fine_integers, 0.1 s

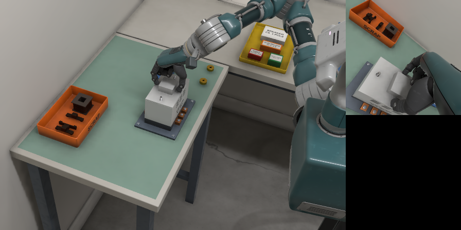R 465 -221 122, 0 1 -100, 99 -16 0, 36, tips 15 11 124, 15 82 125, 7 43 71, -10 41 62, -21 39 57. Base. Camera 294 740 977, 11 -70 -71, -97 -22 7
46506,-22094,12201,-23865,-20323,-132,3629,1494,1125,12426,1482,8192,12530,652,4316,7118,-1036,4133,6169,-2147,3942,5660,0,0,0

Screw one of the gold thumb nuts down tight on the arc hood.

46508,-22089,12213,-23867,-20325,-133,3633,1512,1098,12427,1491,8206,12527,652,4316,7418,-1036,4133,6369,-2147,3942,5860,-2,-2,4
